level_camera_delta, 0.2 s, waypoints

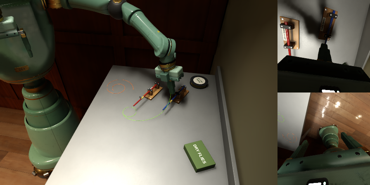R -434 329 571, 0 100 0, -91 0 -42, 110. L 136 577 675, 21 97 -11, 78 -23 -59, 0. Camera 1495, -2 65 76, 100 2 0

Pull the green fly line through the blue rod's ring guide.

R500500500 L506498527502499500500
